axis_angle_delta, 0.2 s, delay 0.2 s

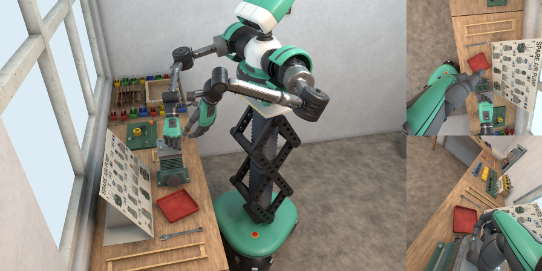R 488 111 190, 0 0 -100, 35 94 0, 1, tips 18 34 106, 21 57 108, 7 44 71, -10 40 63, -21 39 57. L 502 302 450, 32 -85 -41, 8 -41 91, 10, tips 69 -88 87, 29 -109 120, 5 -116 127, -18 -110 121, -41 -93 104. Base. Camera 838 1257 1057, -31 -77 -56, -91 40 -4

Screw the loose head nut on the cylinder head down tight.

right position: -0.1 -0.1 0.1; rotation: -0.01 0.00 -1.00 33.1; gripper: 0.0; thumb: 0.2 1.9 -1.1; index: 0.1 -1.9 -1.3; middle: 0.0 0.0 -0.5; ring: 0.0 0.0 -0.5; little: 0.0 0.0 -0.3
left position: -0.1 0.0 0.0; gripper: 1.0; thumb: -0.1 0.1 0.0; index: 0.0 0.0 0.0; middle: 0.0 0.0 0.0; ring: 0.0 0.0 0.0; little: 0.0 0.0 0.0
base: 0.0 0.0 0.0
